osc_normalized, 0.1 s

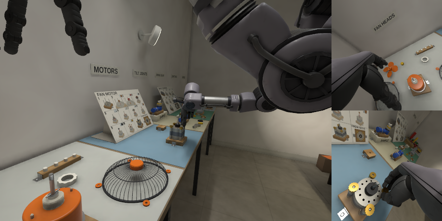R 435 -552 106, 1 1 -100, 13 -99 0, 12, tips 14 33 123, 22 60 125, 5 61 125, -12 41 59, -27 38 54. L 602 157 394, 0 0 -100, -100 0 0, 96, tips 15 12 123, 26 -105 124, 5 -106 125, -16 -106 122, -40 -102 103. Base. Camera 406 342 360, 15 -97 -20, -99 -16 5

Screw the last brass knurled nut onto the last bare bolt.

[0.003, -0.001, 0.000, 0.003, 0.003, -0.334, 1.00, 0.003, -0.008, 0.007, 0.000, 0.000, 0.000, 0.000, 0.000, 0.000, 0.000, 0.001, -0.009, 0.000, 0.000, 0.000, 0.000, 0.000, 0.000, 0.000, 0.000, 0.000, -1.00, 0.000, 0.000, 0.000, 0.000, 0.000, 0.000, 0.000, 0.000, 0.000, 0.000, 0.000, 0.000, 0.000, 0.000, 0.000, 0.000, 0.000, 0.000]
